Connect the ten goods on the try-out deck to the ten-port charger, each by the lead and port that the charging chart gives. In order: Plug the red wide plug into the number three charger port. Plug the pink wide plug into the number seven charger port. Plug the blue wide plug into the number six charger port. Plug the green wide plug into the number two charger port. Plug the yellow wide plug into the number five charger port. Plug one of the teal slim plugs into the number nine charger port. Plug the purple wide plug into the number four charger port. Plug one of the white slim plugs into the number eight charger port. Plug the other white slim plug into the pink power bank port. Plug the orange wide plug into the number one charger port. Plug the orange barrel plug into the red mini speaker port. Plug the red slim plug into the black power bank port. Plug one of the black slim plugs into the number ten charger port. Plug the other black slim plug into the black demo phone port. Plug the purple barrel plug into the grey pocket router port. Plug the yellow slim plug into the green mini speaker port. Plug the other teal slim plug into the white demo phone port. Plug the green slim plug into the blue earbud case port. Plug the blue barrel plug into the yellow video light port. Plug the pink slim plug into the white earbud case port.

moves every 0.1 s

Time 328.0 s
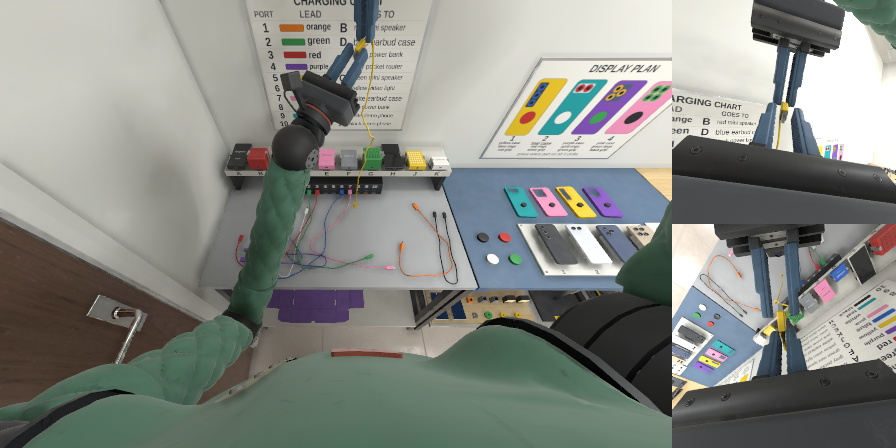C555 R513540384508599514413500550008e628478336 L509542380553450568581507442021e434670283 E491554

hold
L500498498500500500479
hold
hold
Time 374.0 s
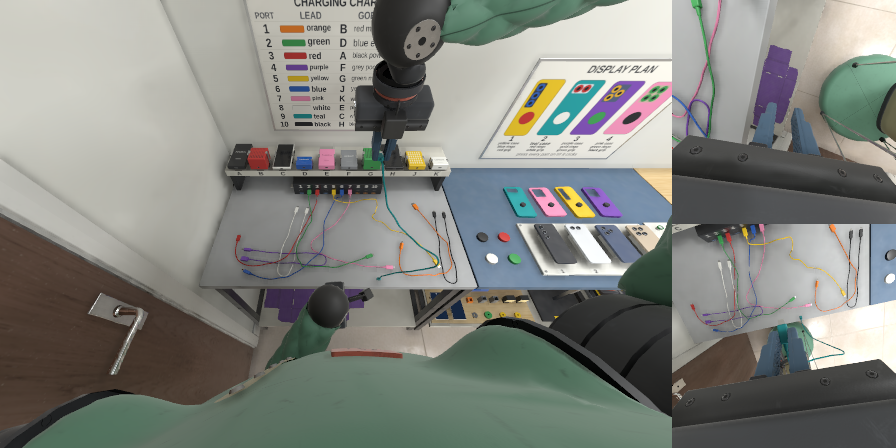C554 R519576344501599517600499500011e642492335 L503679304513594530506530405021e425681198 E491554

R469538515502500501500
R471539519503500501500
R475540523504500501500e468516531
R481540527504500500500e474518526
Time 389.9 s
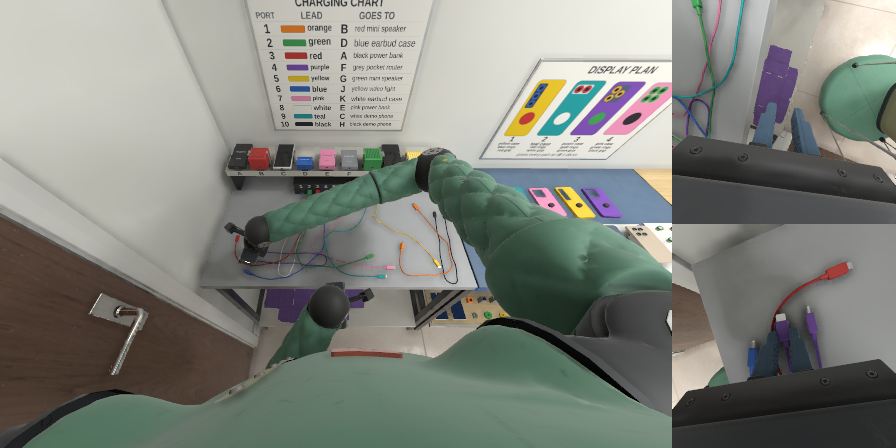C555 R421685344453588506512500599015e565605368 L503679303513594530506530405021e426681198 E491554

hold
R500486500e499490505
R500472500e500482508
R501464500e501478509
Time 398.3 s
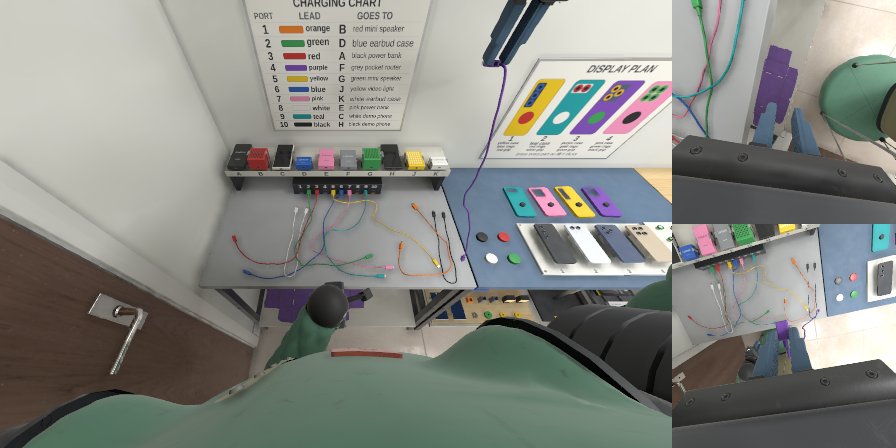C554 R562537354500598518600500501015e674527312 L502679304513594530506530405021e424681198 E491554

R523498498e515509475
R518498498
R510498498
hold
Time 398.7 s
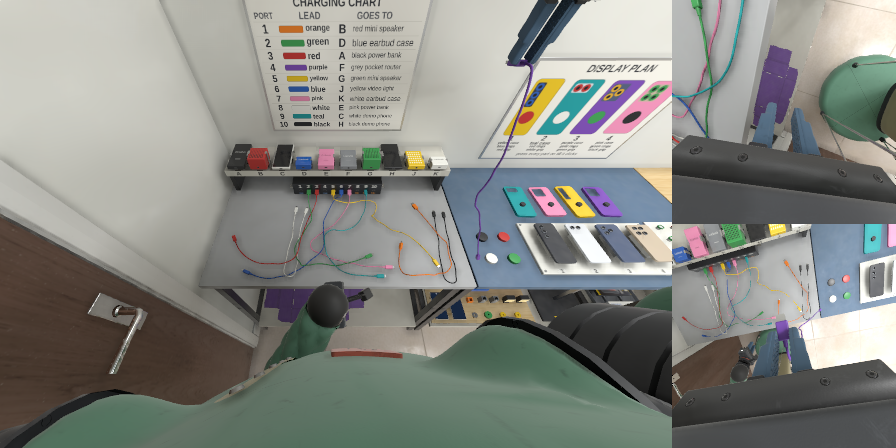C554 R570537354500598518600500501015e678530305 L502679304513594530506530405021e424681198 E491554

hold
hold
hold
hold
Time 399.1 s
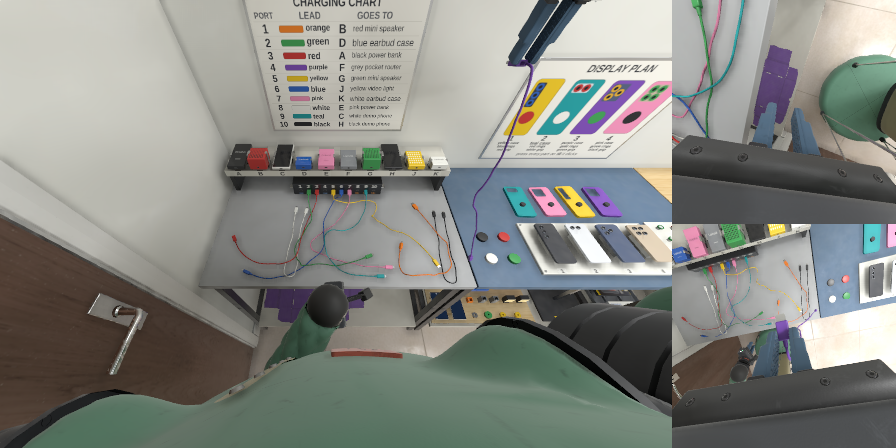C554 R570537354500598518600499501015e678529304 L502679304513594530506530405021e425681198 E491554

R498498497
hold
hold
R498498498
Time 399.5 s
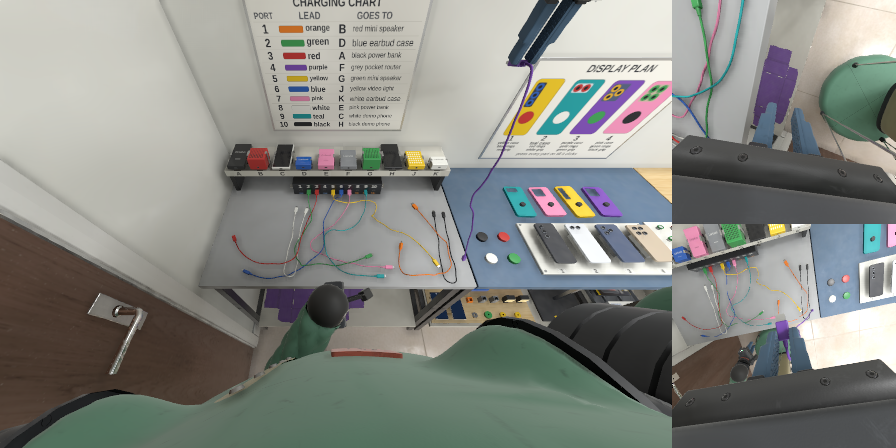C554 R570537354500598518600499501015e678529305 L502679304513594530506530405021e424681198 E491554

hold
hold
hold
hold
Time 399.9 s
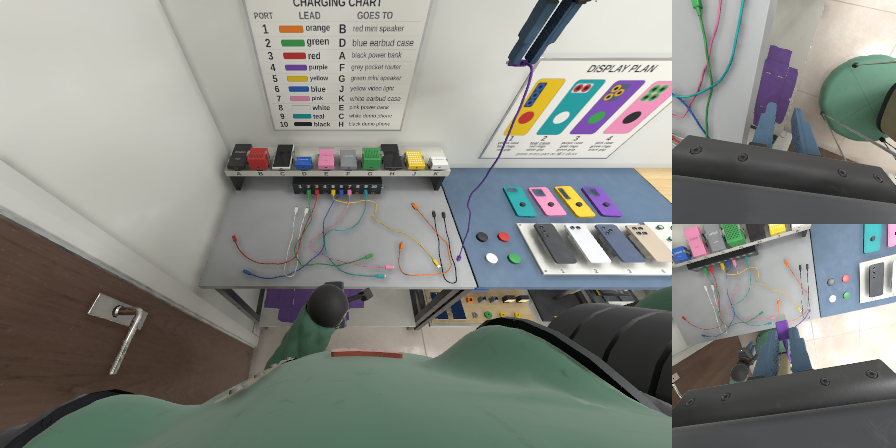C554 R570537354500598518600499501015e678529305 L502679304513594530506530405021e424681198 E491554

hold
hold
hold
hold
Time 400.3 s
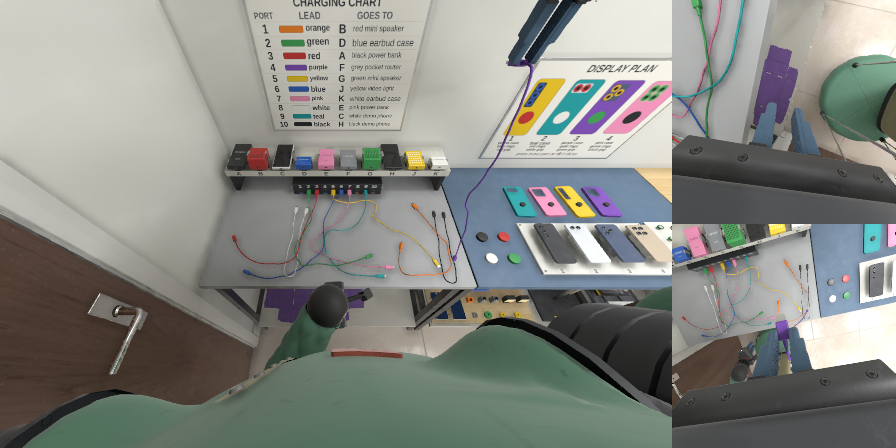C554 R570537354500598518600499501015e678529305 L502679304513594530506530405021e424681198 E491554

hold
hold
hold
hold
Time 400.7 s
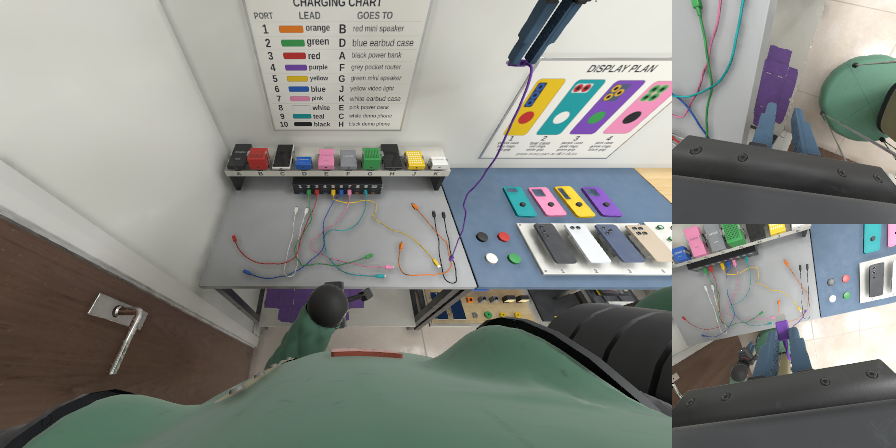C554 R570537354500598518600499501015e678529305 L502679304513594530506530405021e424681198 E491554

hold
hold
hold
hold
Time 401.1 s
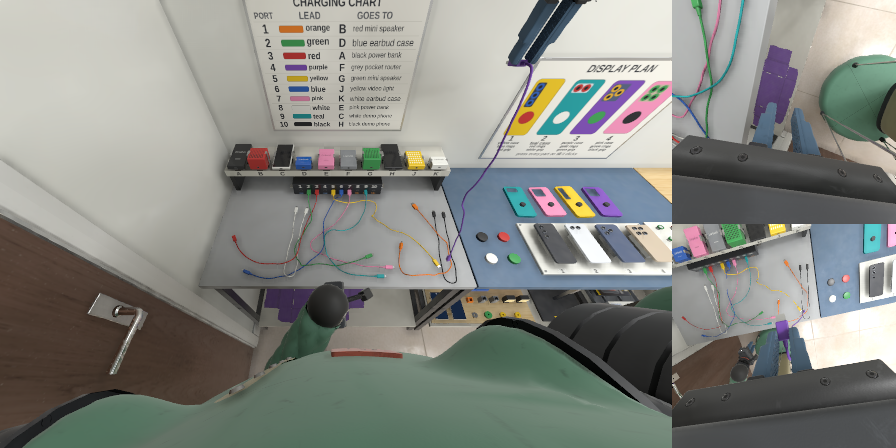C554 R570537354500598518600499501015e678529305 L502679304513594530506530405021e424681198 E491554

hold
hold
hold
hold
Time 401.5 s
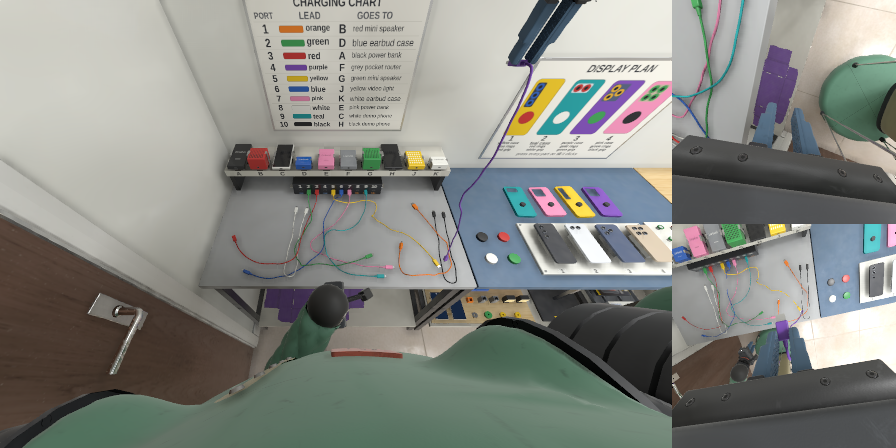C554 R570537354500598518600499501015e678529305 L502679304513594530506530405021e424681198 E491554

hold
hold
hold
hold
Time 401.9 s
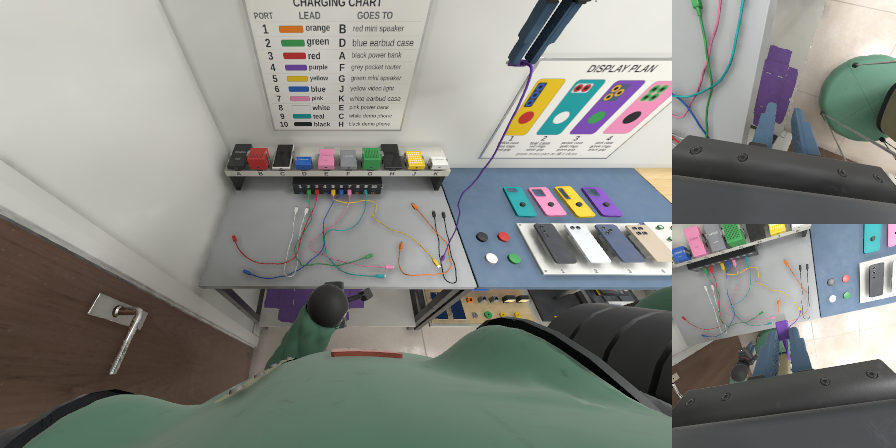C554 R570537354500598518600499501015e678529305 L502679304513594530506530405021e424681198 E491554

hold
hold
hold
hold
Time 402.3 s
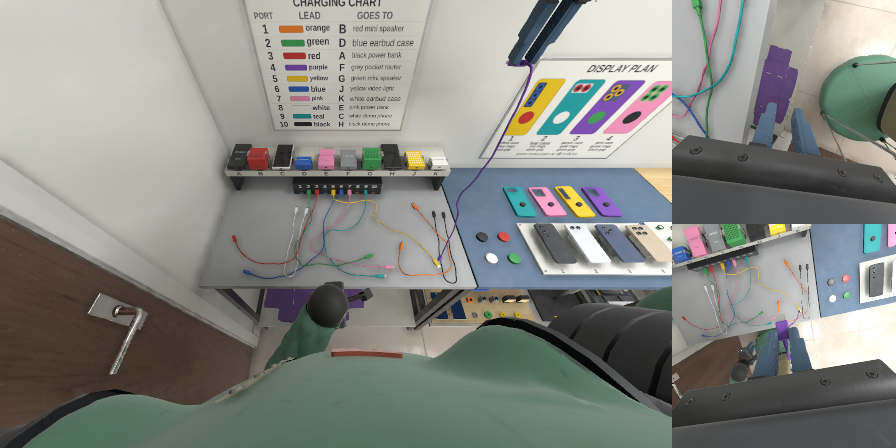C554 R570537354500598518600499501015e678529305 L502679304513594530506530405021e424681198 E491554

hold
hold
hold
hold
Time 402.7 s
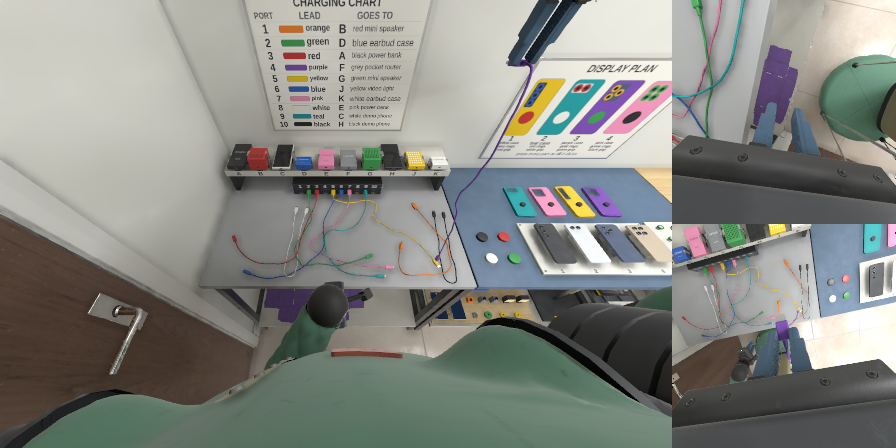C554 R570537354500598518600499501015e678529305 L502679304513594530506530405021e424681198 E491554

hold
hold
hold
hold
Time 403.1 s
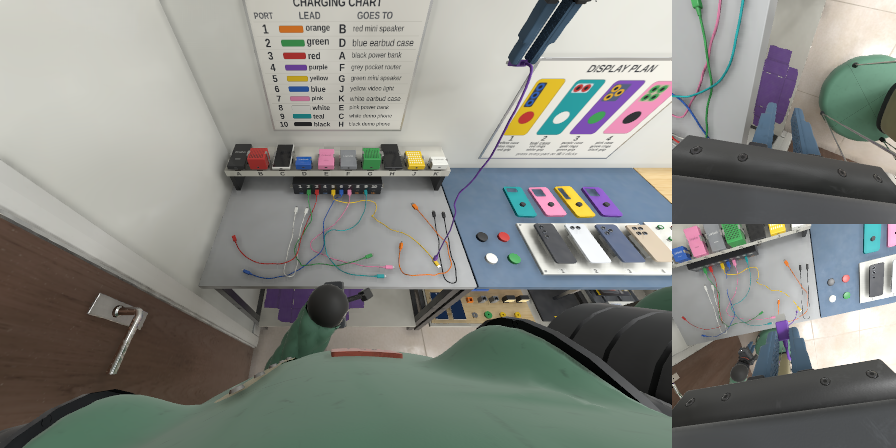C554 R570537354500598518600499501015e678529305 L502679304513594530506530405021e424681198 E491554

hold
hold
hold
hold
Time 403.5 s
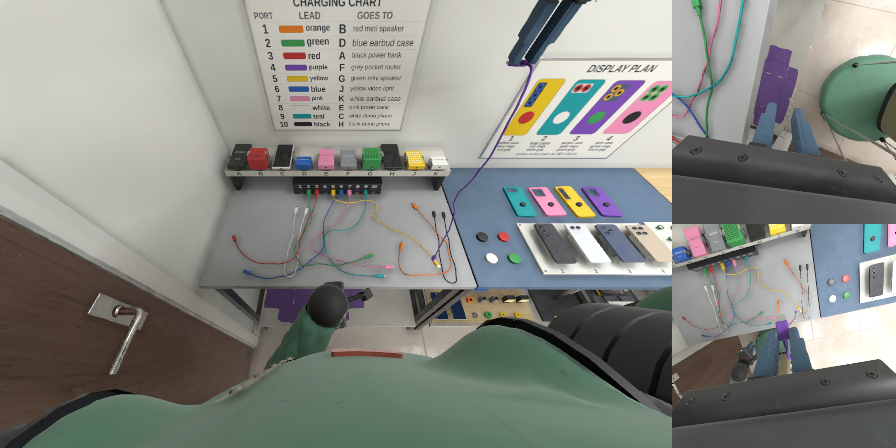C554 R570537354500598518600499501015e678529305 L502679304513594530506530405021e424681198 E491554

hold
hold
hold
hold
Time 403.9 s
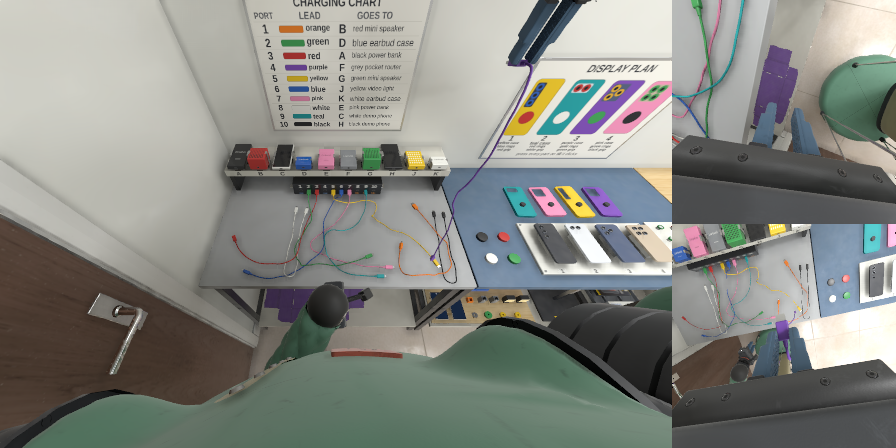C554 R570537354500598518600499501015e678529305 L502679304513594530506530405021e424681198 E491554

hold
hold
hold
hold
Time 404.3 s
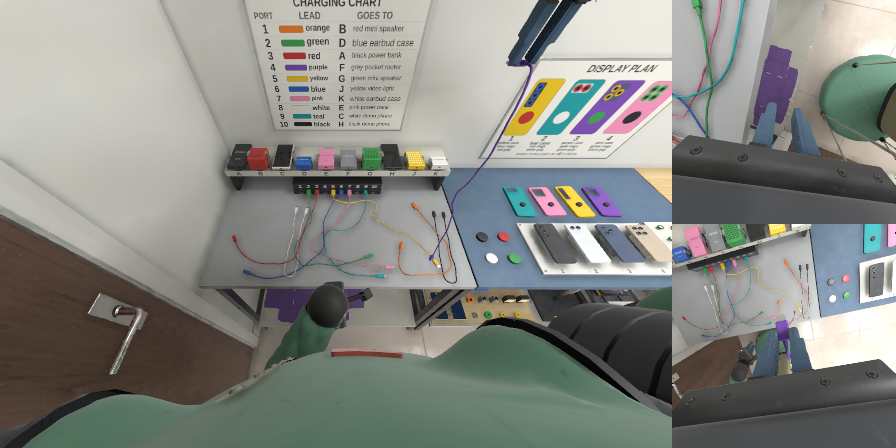C554 R570537354500598518600499501015e678529305 L502679304513594530506530405021e424681198 E491554

hold
hold
hold
hold
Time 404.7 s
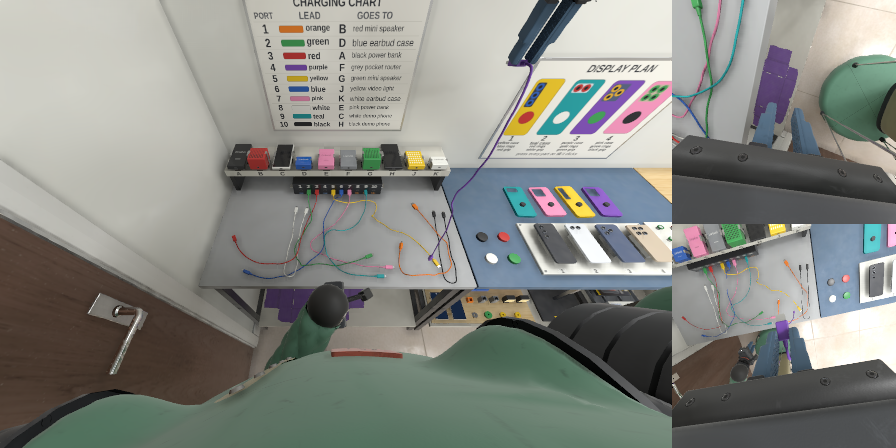C554 R570537354500598518600499501015e678529305 L502679304513594530506530405021e424681198 E491554

hold
hold
hold
hold
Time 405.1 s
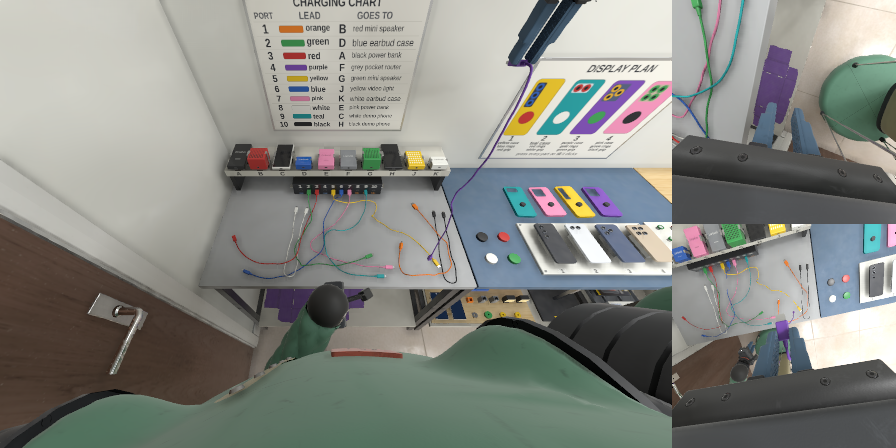C554 R570537354500598518600499501015e678529305 L502679304513594530506530405021e424681198 E491554

hold
hold
hold
hold
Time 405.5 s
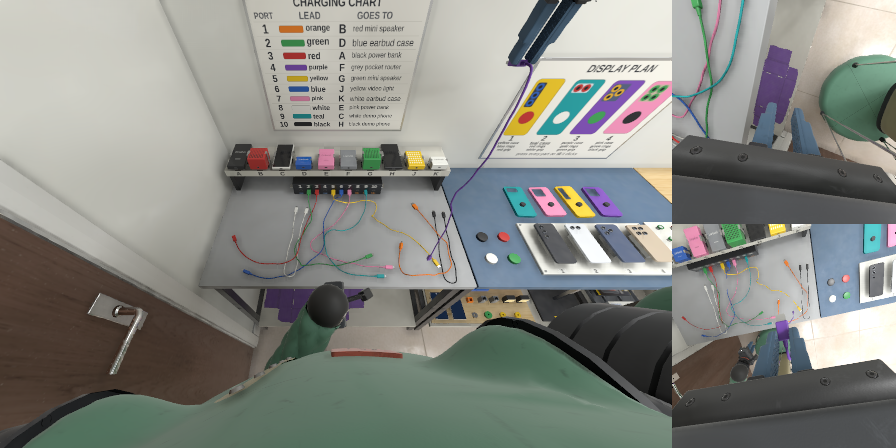C554 R570537354500598518600499501015e678529305 L502679304513594530506530405021e424681198 E491554

hold
hold
hold
hold
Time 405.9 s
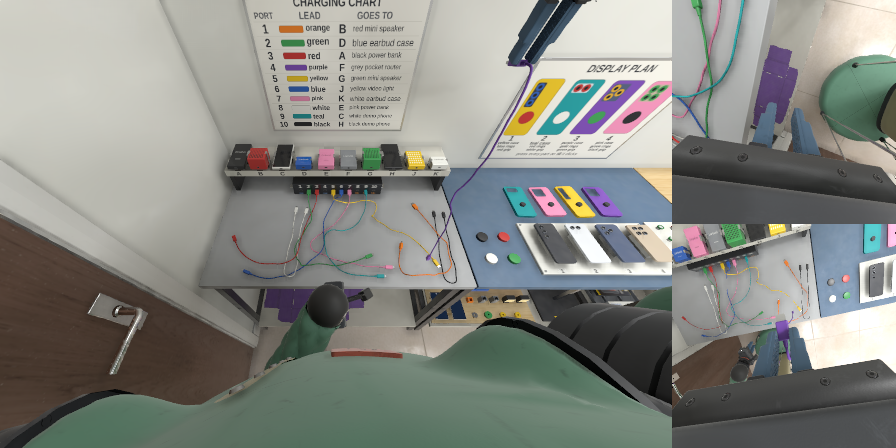C554 R570537354500598518600499501015e678529305 L502679304513594530506530405021e424681198 E491554

hold
hold
hold
hold
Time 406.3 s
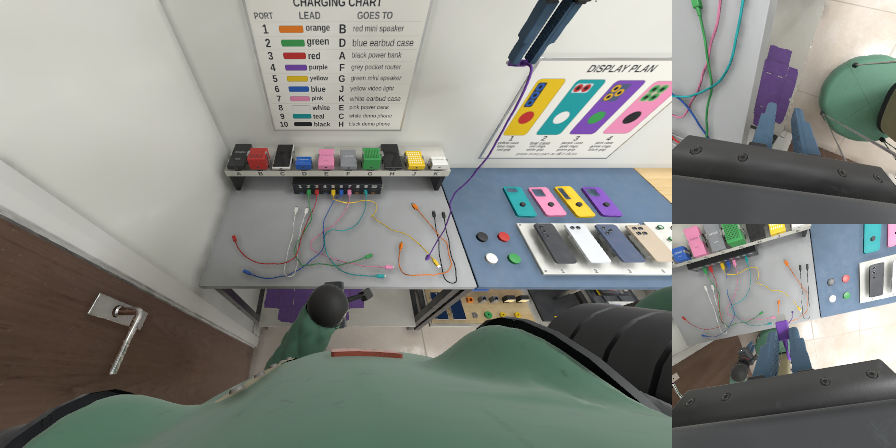C554 R570537354500598518600499501015e678529305 L502679304513594530506530405021e424681198 E491554

hold
hold
hold
hold
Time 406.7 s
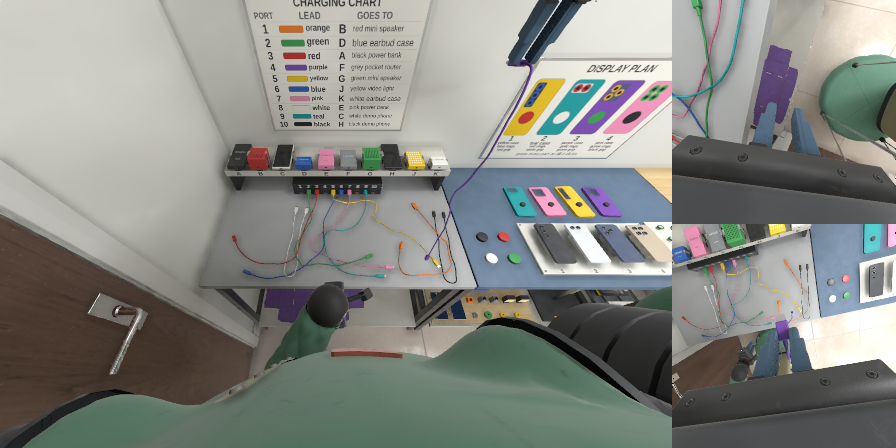C554 R570537354500598518600499501015e678529305 L502679304513594530506530405021e424681198 E491554

hold
hold
hold
hold
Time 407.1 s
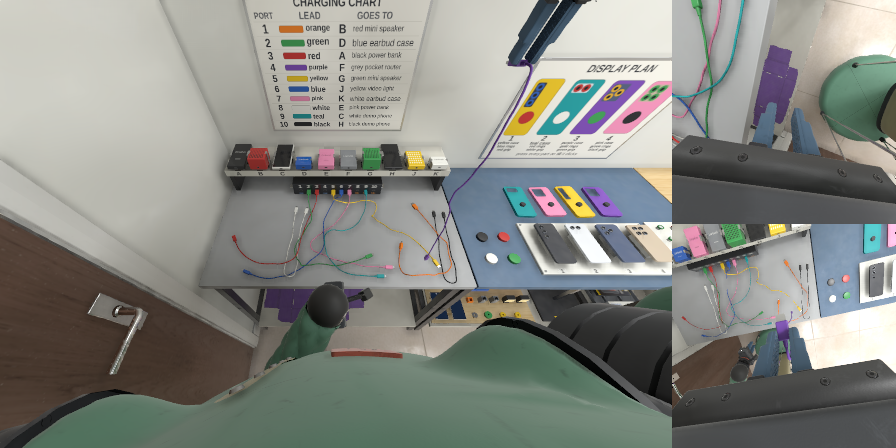C554 R570537354500598518600499501015e678529305 L502679304513594530506530405021e424681198 E491554

R488512500
R479527504
R481537513
R489541522500498500500
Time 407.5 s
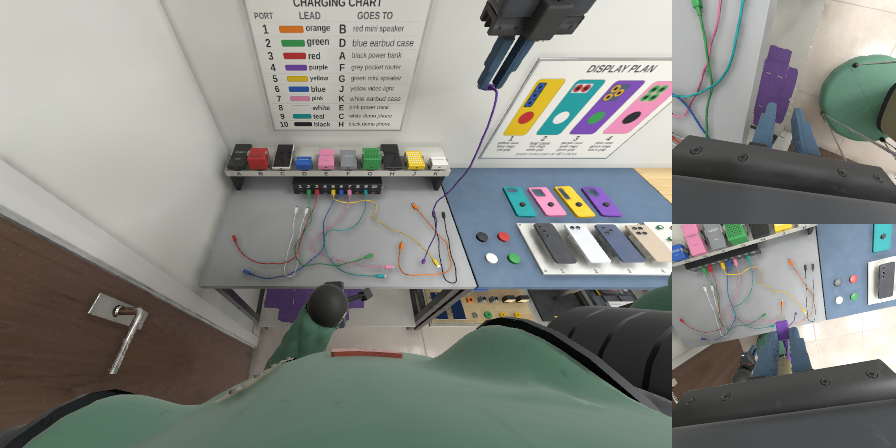C554 R564549358501599517600499501015e676531309 L502679304513594530506530405021e425681198 E491554

R497541529500495501500
R502541532501492501500e501513499
R501540532501490500500
R497540532501489500500
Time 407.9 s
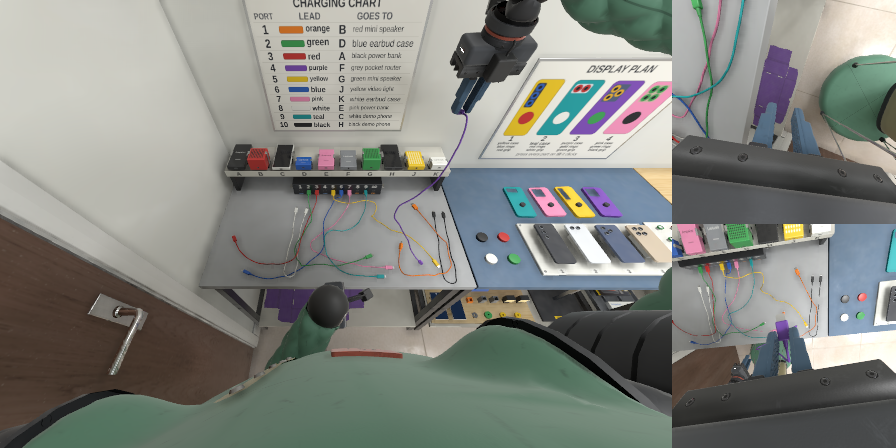C554 R564568372498599517599500513015e676537311 L502679304513594530506530405021e424681198 E491554

R487541529501489500500
R479540525502489500500
R472540521502488500500
R468538518503487501500
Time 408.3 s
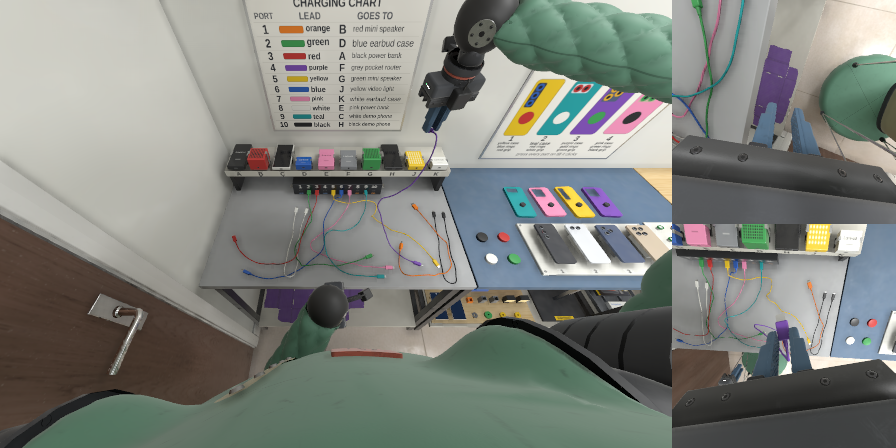C555 R555586383495598518595499530015e671542319 L502679304513594530506530405021e424681198 E491554

R465537515504488502500e483509525
R464536512505490502500
R462537510505492502500
R462536508505496503500
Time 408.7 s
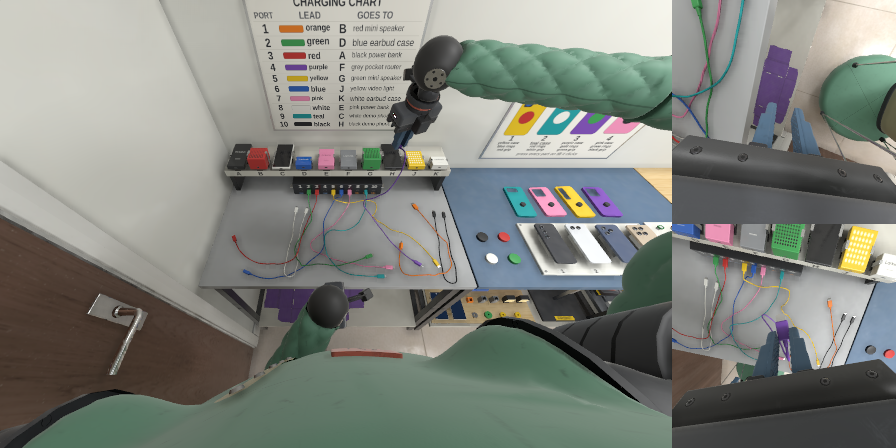C555 R540602388490597523591499542015e663546330 L502679304513594530506530405021e425681198 E491554

R461537506506498503500
R461537504506499503500e476515526
R460538503506500503500
R460537503506501503500
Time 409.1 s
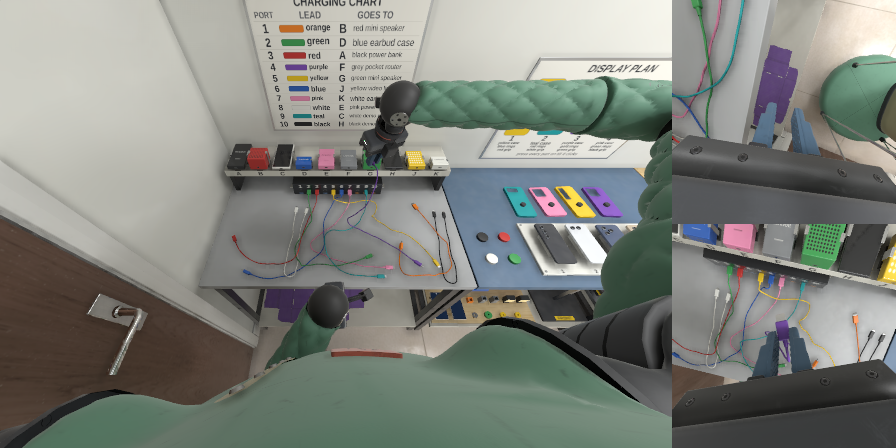C555 R523619390486594530590500543015e653552341 L503678303513594530506530405021e425681198 E491554

R461538503506503503500
R462538504506505502500
R464538505506507502500e465525525
R464539505506510502500
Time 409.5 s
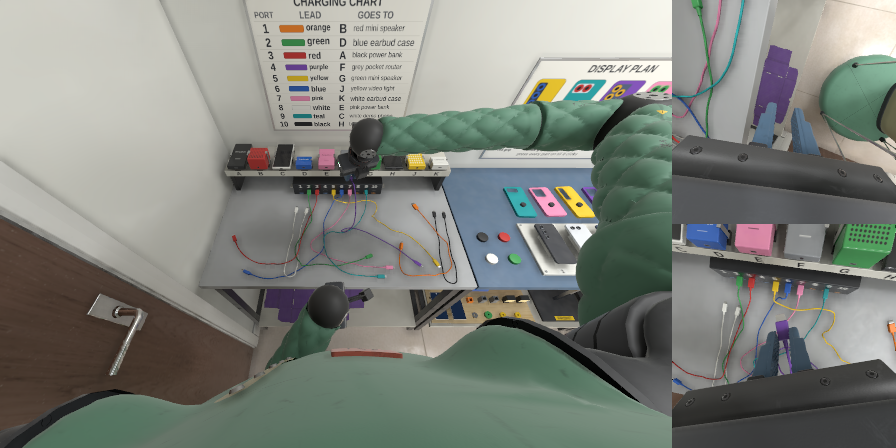C555 R508636392486591539594499535015e640563352 L503679303513594530506530405021e425681197 E491554

R464539506505511502500
R465541507504511501500
R469541510504512501500e458531518
R473542512503513501500
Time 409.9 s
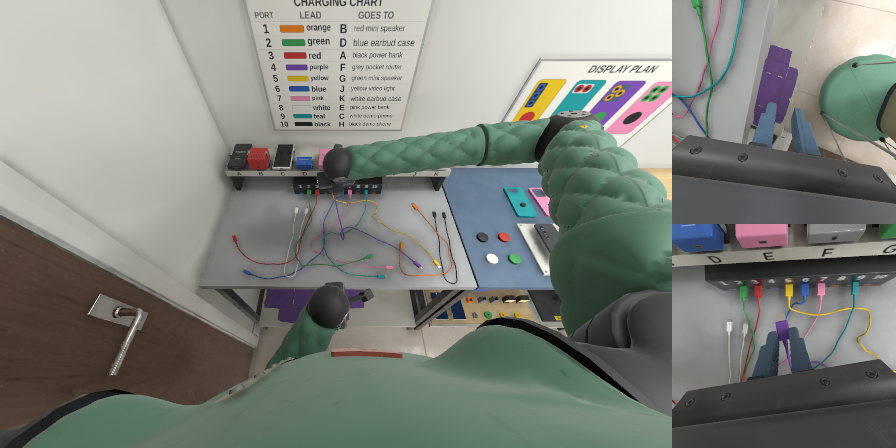C555 R495654396492589545598499518015e623577361 L503679303513594530506530405021e425681197 E491554

R477543517502513500500
R482544521501513500500e465530508
R488540525501510500500e472524505
R493537527501507500500e478520503
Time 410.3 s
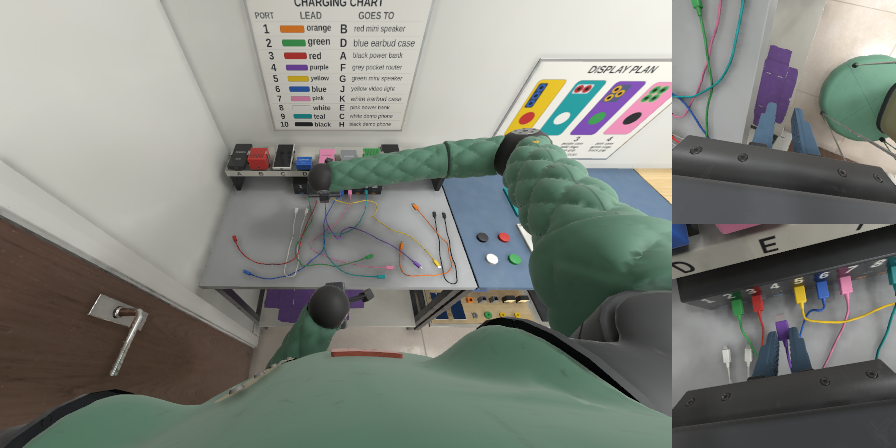C555 R488673405500588547600499502015e609589364 L503679303513594530506530405021e426681197 E491554

R497527523
R499518518
R500507510
hold
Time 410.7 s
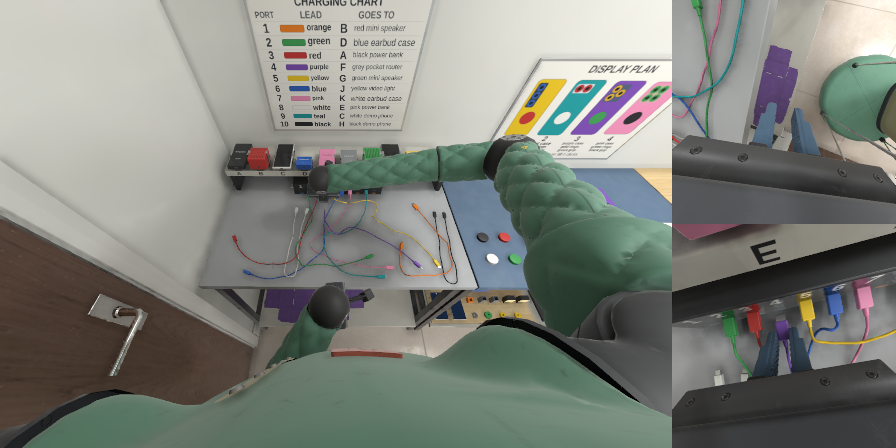C555 R488680412500588547600499501015e605593364 L503679303513594530506530405021e426681197 E491554

hold
hold
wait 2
R500499500
hold
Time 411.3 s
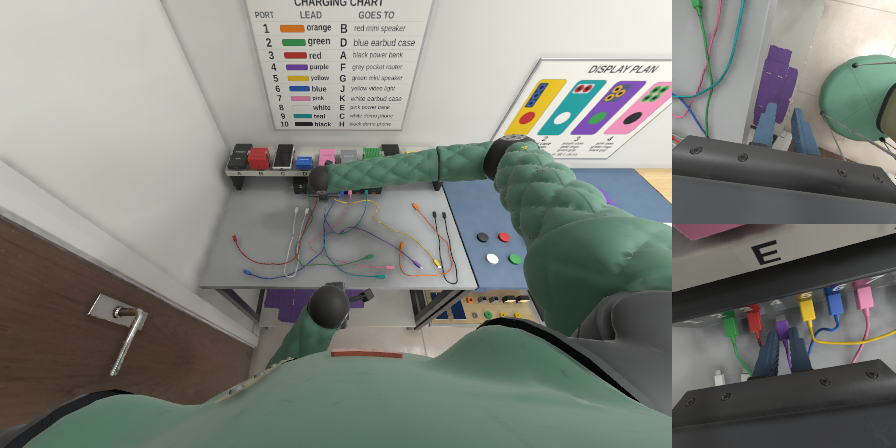C555 R488680412500588547600499501015e605593364 L503679303513594530506530405021e426681197 E491554

hold
hold
R500498503499500500500
R500498507499500501500
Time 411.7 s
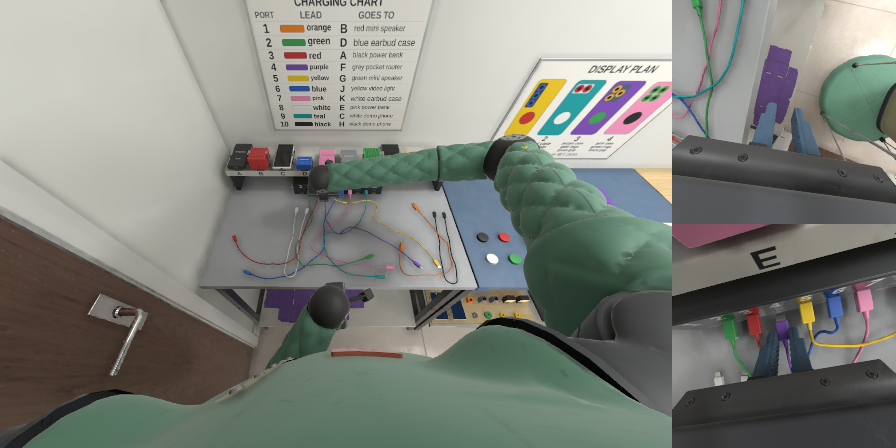C555 R488680414500589546600500501015e605593364 L503679303513594530506530405021e426681197 E491554

R500498508
R500498507
R500498508
R500498510
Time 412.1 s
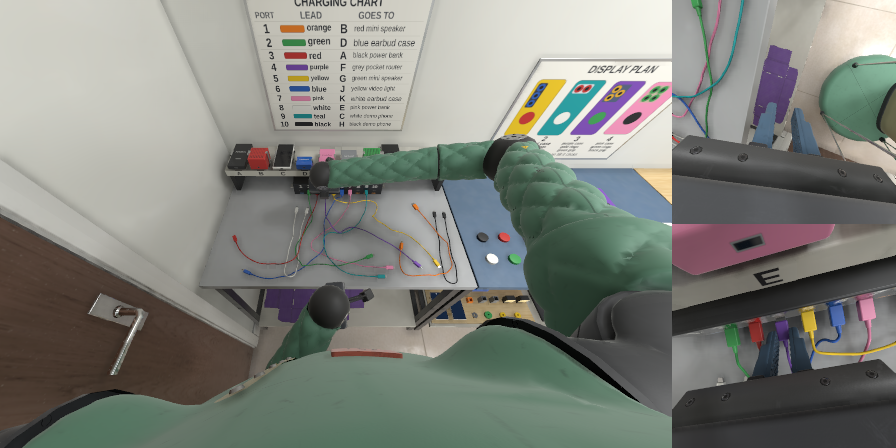C555 R488680416499589545600500501015e605593365 L503679303513594530506530405021e426681198 E491554

R500498510e494497503
R500498510
hold
R500499506
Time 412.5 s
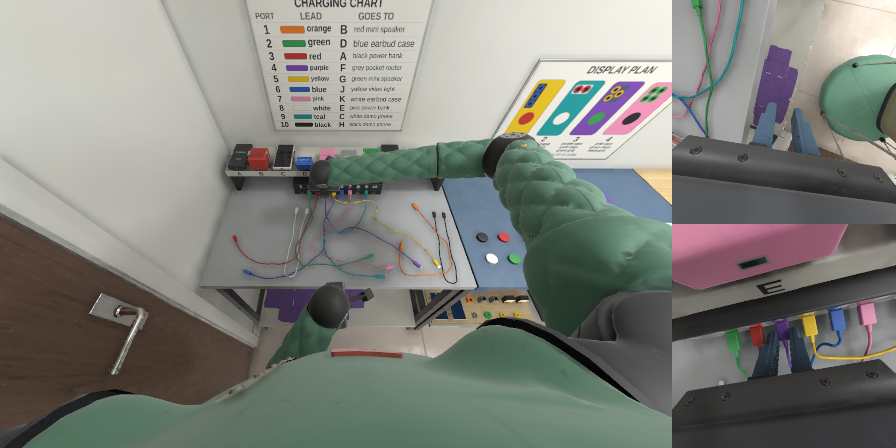C554 R488680418499590545600500501015e604592366 L503679304513594530506530405021e426681198 E491554

R500499503
R500499500
R500499499
hold
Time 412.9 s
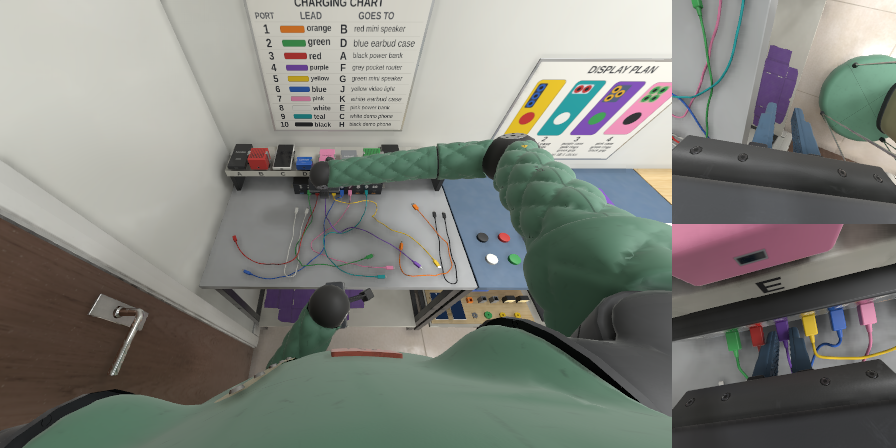C555 R488680417499589546600500501015e605592365 L503679303513594530506530405021e426681197 E491554

hold
R500498500500501500510
hold
hold
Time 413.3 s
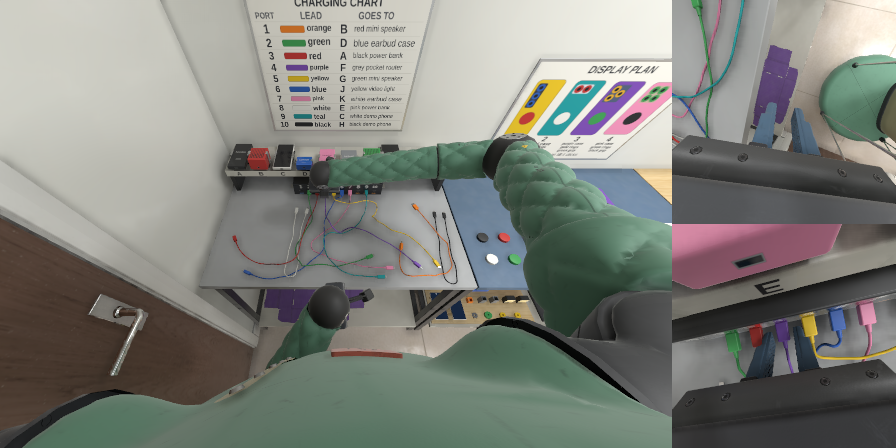C555 R488680417499589546600501500025e605592365 L503679303513594530506530405021e426681197 E491554

hold
R499496497
R499487487
R499476476
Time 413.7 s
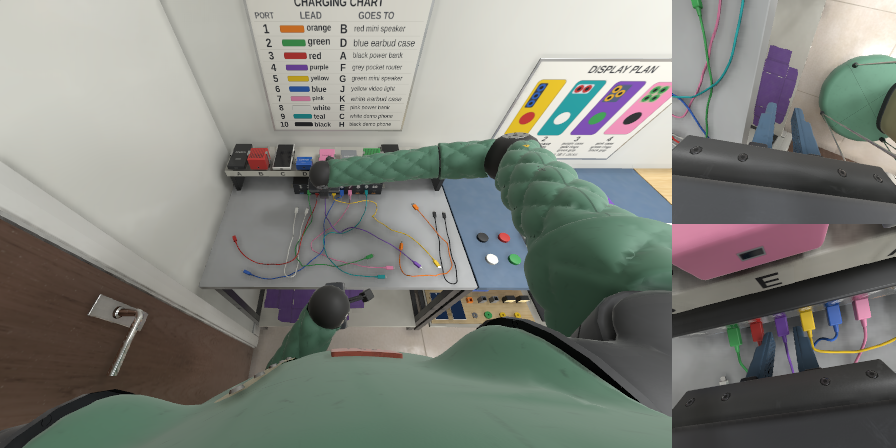C555 R488677414499589546600501500025e606592364 L503679303513594530506530405021e426681197 E491554

R496471462e506491501
R490474456500500499496e499494503
R471484463e478503508
R452496478500500500500e457510512
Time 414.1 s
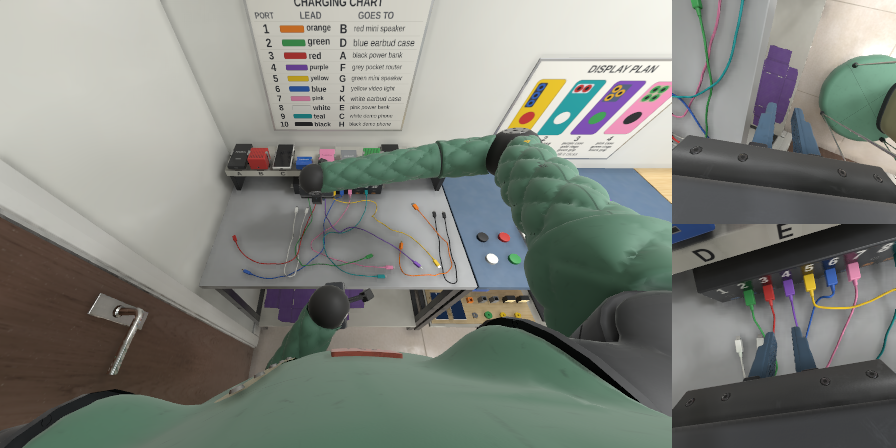C555 R480668399500589546600500500021e604590366 L503678303513594530506530405021e425681198 E491554

R441503488e446513513
R445507494e447514510
R459512496501500500500e459514505
R476515497
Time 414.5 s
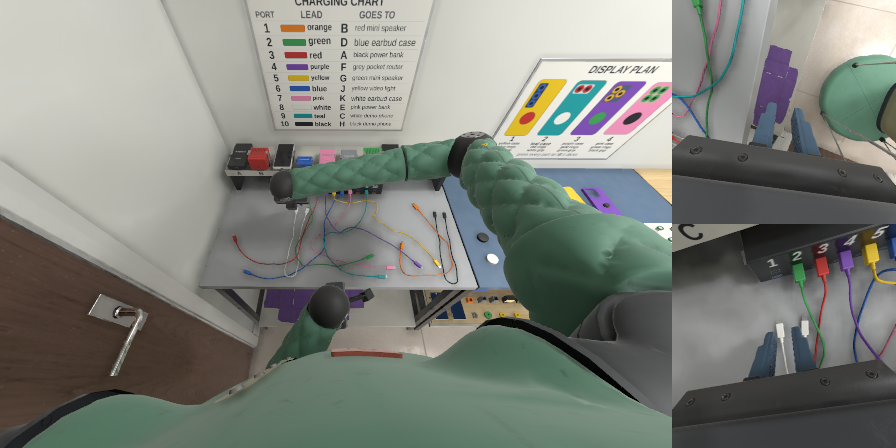C555 R461673396500588547600500500021e585595369 L504679303513594530506530405021e427681197 E491554

R490510498
hold
hold
R500499499
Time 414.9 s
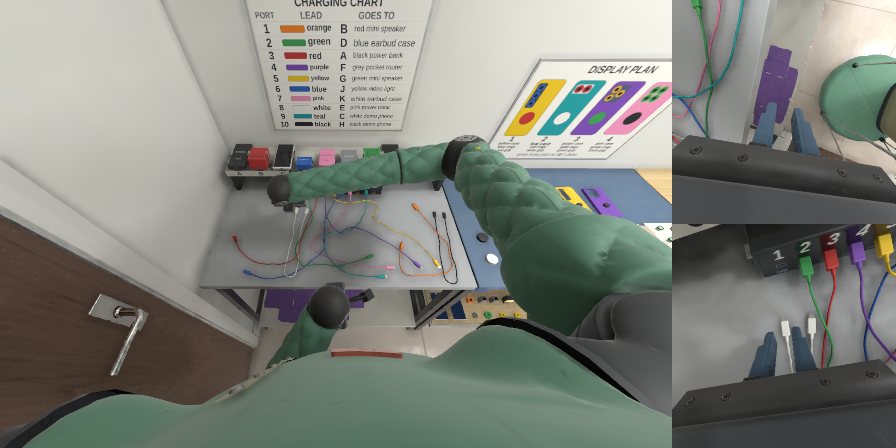C555 R459675396500588547600500500021e581597369 L503679303513594530506530405021e426681197 E491554

R499501500
R500508503500502500500
R501516505500503500500
R501519505500503500500
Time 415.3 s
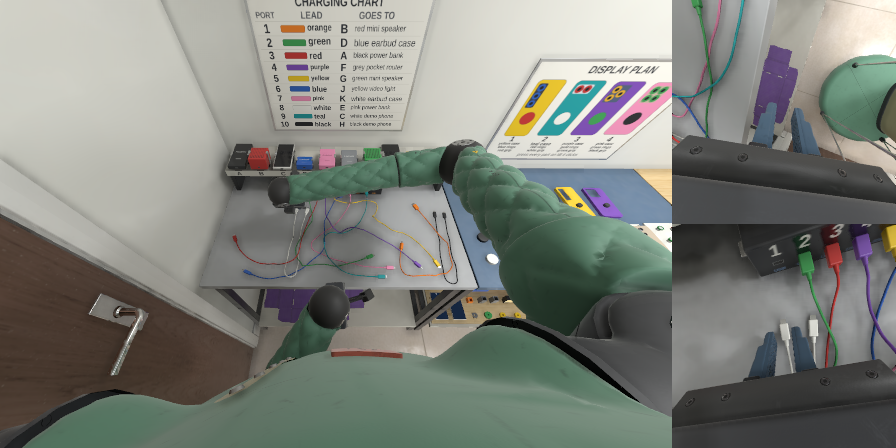C555 R459680398501588547600500497021e581600369 L503679303513594530506530405021e426681197 E491554

R500516503500503500500e492508498
R499513501
R499510499
hold
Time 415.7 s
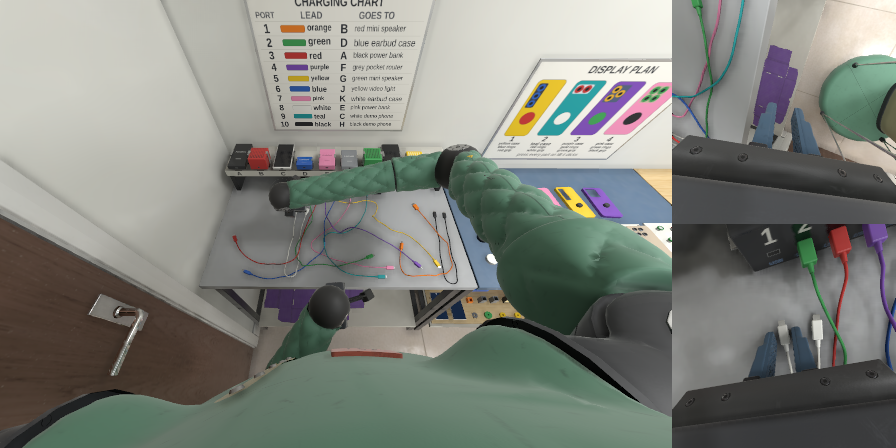C555 R459686399502588547600500495021e579602368 L503679303513594530506530405021e426681197 E491554

hold
hold
R500499499500500500479
hold
hold
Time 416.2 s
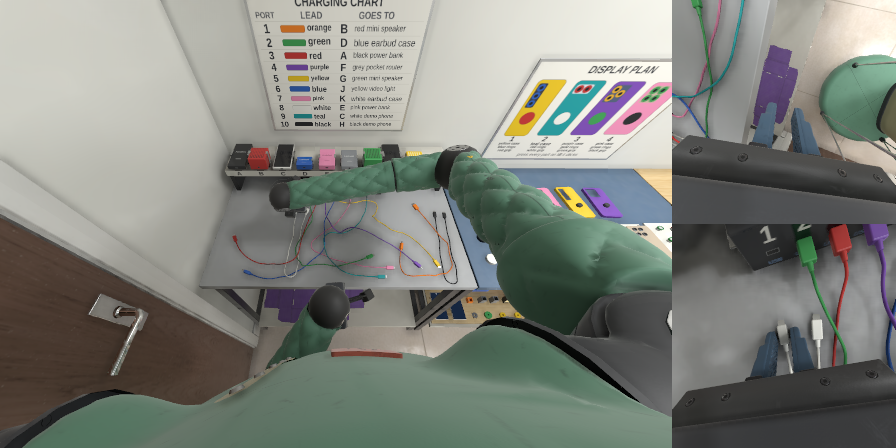C555 R459686399502588547600500495012e579603368 L503679303513594530506530405021e426681197 E491554

hold
hold
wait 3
R500483499
R500467499e502485506
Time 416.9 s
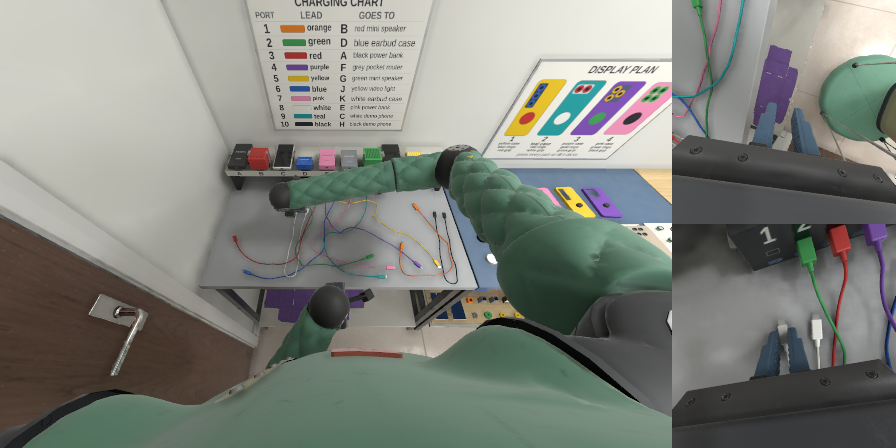C555 R459684399502588547600500495011e579602368 L503679303513594530506530405021e426681197 E491554

R497458498e500480508
R494458495499501499500e496482508
R489456492498502500500e492485507
R486459490497503500500e488486507
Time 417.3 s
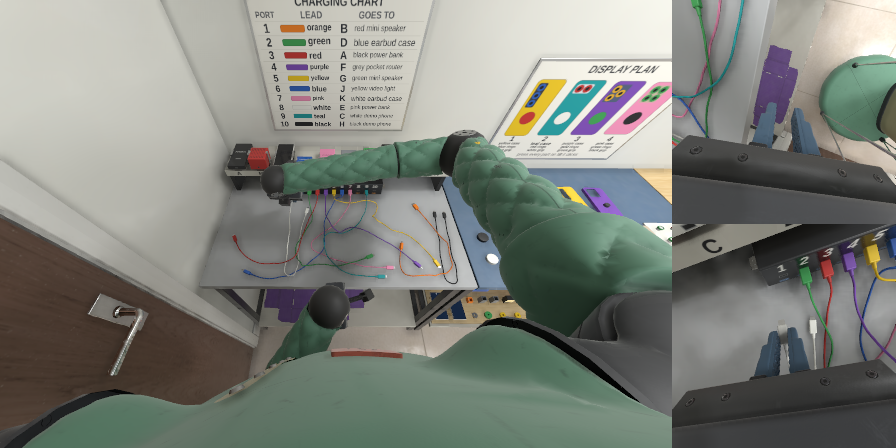C555 R457666397503589545600500494011e579594371 L503679303513594530506530405021e426681197 E491554

R485458489497503500500e486485507
R487459489496504500500e486487506
R488458489496504500500e487486506
R489458488496504500500e487488505
